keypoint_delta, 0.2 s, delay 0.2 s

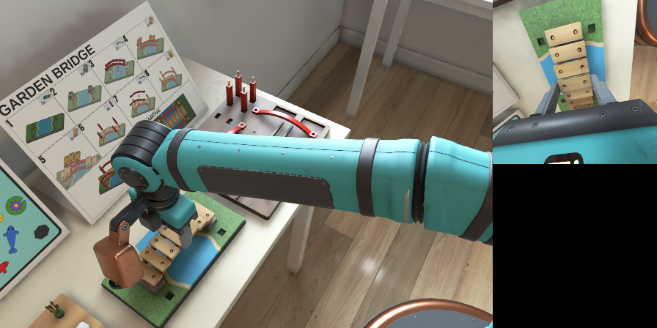R -144 699 389, 1 100 0, 83 -1 -56, 59. Camera 786, -1 79 62, 100 1 0

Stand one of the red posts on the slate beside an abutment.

R500492501489500508512500493
